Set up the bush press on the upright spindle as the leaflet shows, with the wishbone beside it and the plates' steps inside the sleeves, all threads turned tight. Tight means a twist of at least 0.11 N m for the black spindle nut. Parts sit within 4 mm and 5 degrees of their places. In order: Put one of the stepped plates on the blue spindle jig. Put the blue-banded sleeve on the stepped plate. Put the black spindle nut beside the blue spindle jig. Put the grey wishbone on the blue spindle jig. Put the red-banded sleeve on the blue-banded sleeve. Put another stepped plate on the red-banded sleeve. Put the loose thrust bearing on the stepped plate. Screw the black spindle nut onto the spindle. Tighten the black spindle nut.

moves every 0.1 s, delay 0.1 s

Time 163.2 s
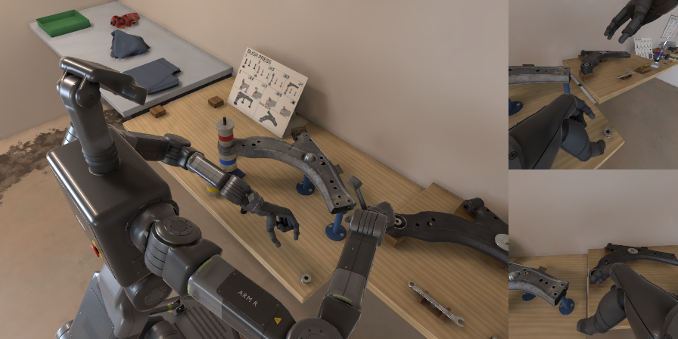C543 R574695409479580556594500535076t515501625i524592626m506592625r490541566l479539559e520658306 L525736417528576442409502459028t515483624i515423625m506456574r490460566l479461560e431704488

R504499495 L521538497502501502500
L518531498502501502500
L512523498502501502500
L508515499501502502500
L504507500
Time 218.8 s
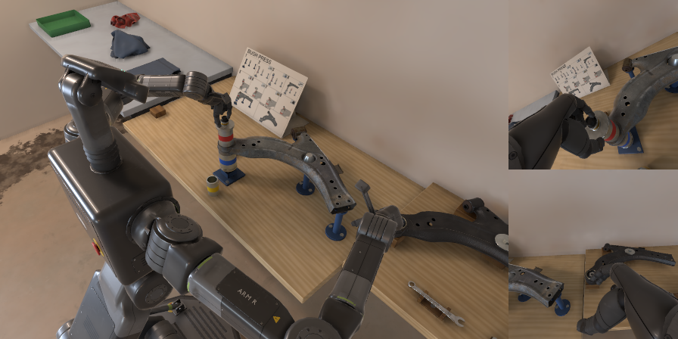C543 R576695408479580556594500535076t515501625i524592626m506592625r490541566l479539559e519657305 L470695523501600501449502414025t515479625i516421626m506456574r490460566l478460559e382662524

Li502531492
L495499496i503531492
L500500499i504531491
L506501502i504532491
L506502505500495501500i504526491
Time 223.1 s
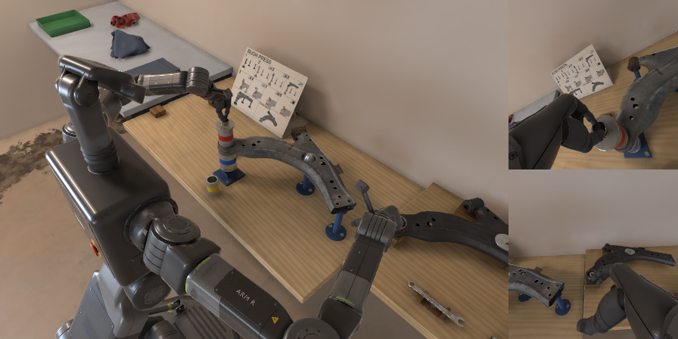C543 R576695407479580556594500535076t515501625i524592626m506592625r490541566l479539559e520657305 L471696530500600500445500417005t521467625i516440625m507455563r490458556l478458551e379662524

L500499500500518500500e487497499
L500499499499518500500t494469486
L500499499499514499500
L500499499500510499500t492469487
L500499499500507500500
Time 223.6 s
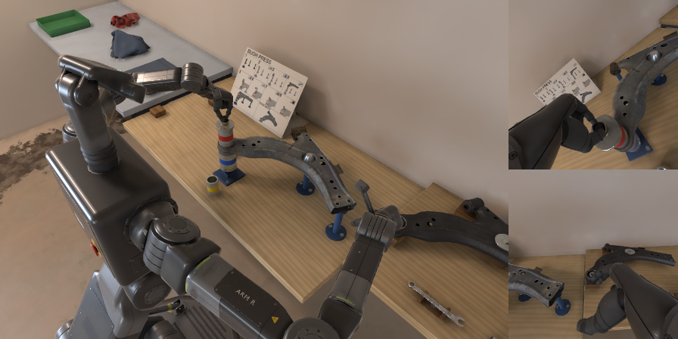C543 R576695408479580556594500535076t515501625i524592626m506592625r490541566l479539559e520657305 L471696531500600500424500435004t522467624i515440625m507455563r490457556l478458551e374662523

L500499499500507500500
L500499499500499500500t490470486i506531484
hold
L500499499
Lt488470486i506532484
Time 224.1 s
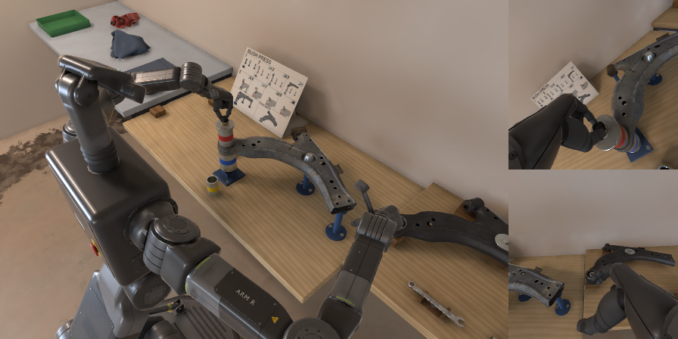C543 R576695407479580556594500535076t515501625i524592626m506592625r490541566l479539559e520657305 L471696530500600500423500436004t522467624i515440625m507455563r490457556l478458551e374662523

hold
Lt495477491i505525489
Lt496492498i501509497
Lt500501500i500499500
Lt500501500i500499500
Lt500502500i500499500
Lt500502500i500499500
Lt498506499i500495499m500500502r500501502l500501501
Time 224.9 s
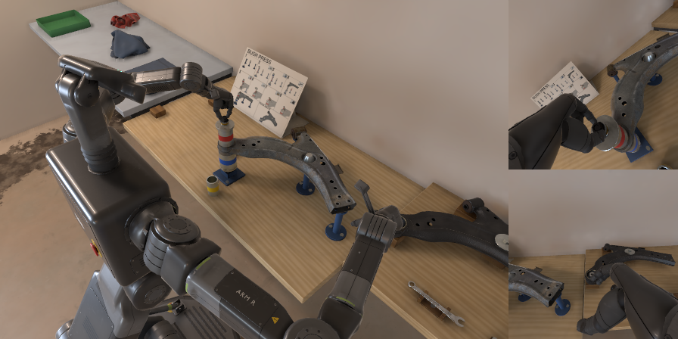C543 R576695407479580556594500535076t515501625i524592626m506592625r490541566l479539559e520657305 L471696530500600500423500436009t523470625i515436626m507455563r490457556l478458551e374662523

Lt495506500i500494499m500499504r500503503l500500503
Lt494504500i500496500m500500505r500502506l501502505
Lt495501500i500499500m500502507r500501504l500501503
Lt497500500r500500503l501502504
Lt498500500m500500503r500500502
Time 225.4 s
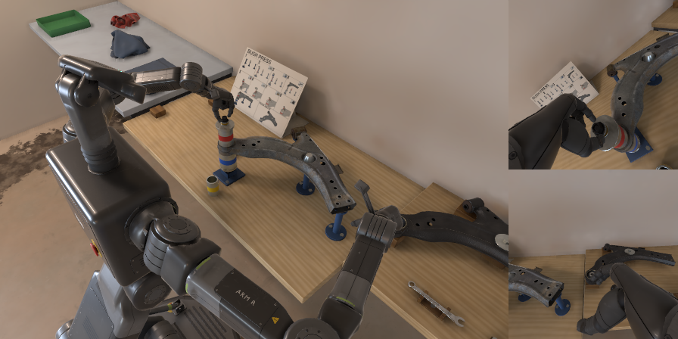C543 R576695407479580556594500535076t515501625i524592626m506592625r490541566l479539559e520657305 L471696530500600500423500437015t517474624i515432625m507457571r490460562l478460556e374662523

Lm500500502r500500502l501501503
Lm500500502r500500502
Lr500500502
Lm499500502r500500502l500500501
L499493500500500499500
L498483501499499498500
L491475506496496495500
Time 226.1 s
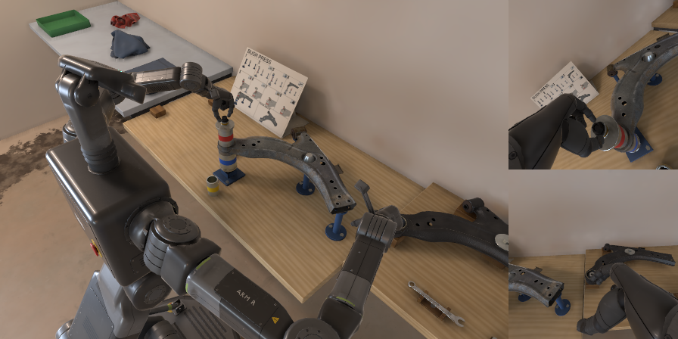C543 R576695407479580556594500535076t515501625i524592626m506592625r490541566l479539559e520657305 L471694530501600500423501436016t516475624i515432625m506457574r490460565l479461560e374661523

L481473513492493491500
L470476520489491488500
L462481525487490487500
L459487528487490486500
L459491531487491486500
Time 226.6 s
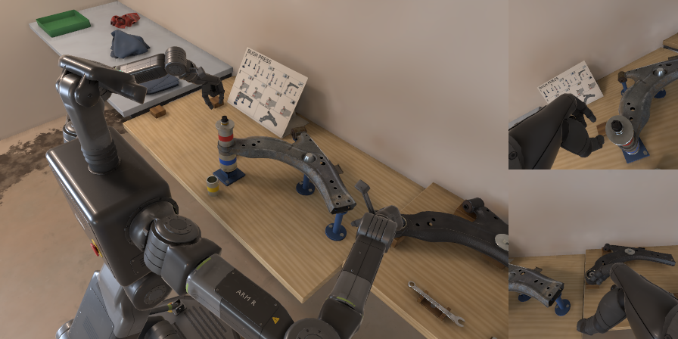C543 R576695407479580556594500535076t515501625i524592626m506592625r490541566l479539559e520657305 L460683538518597486432502426016t516475624i515432625m506457574r490460565l479461560e356658519

L460494532488492486500
L462497530489493487500
L468499526491494489500
L476499520493496492500
L485499512496497495500
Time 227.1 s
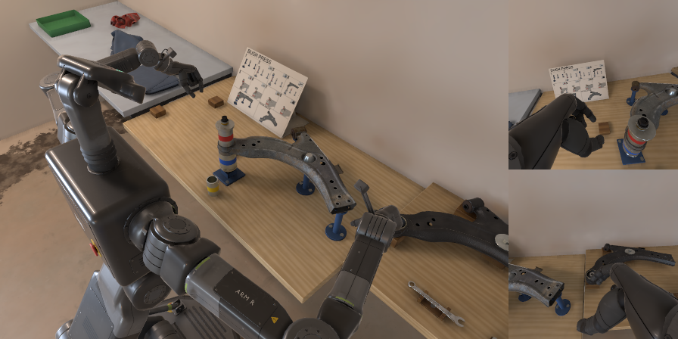C543 R575695407479580556594500535076t515501625i524592626m506592625r490541566l479539559e520657305 L443681552541587472442501418016t516475624i515432625m506457574r490460565l479461560e339654511

L494499505
hold
hold
hold
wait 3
L501500499
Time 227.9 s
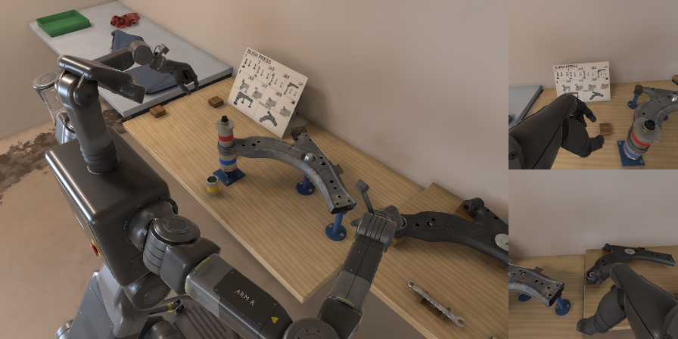C543 R575695407479580556594500535076t515501625i524592626m506592625r490541566l479539559e520657305 L440681554544585471444500417016t516475624i515432625m506457574r490460565l479461560e338653510

hold
hold
hold
hold
hold
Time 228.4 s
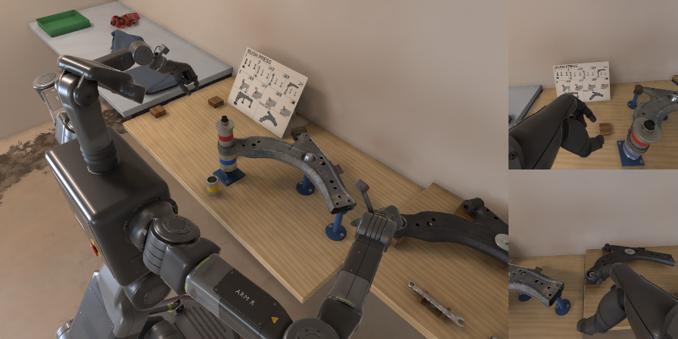C543 R576695407479580556594500535076t515501625i524592626m506592625r490541566l479539559e520657305 L440681554544585471444500417016t516475624i515432625m506457574r490460565l479461560e338653510

hold
hold
hold
hold
hold
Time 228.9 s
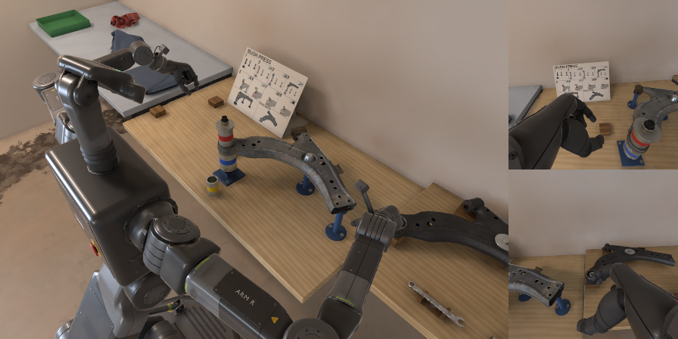C543 R576695407479580556594500535076t515501625i524592626m506592625r490541566l479539559e520657305 L440681554544585470444500417016t516475624i515432625m506457574r490460565l479461560e338653510

done
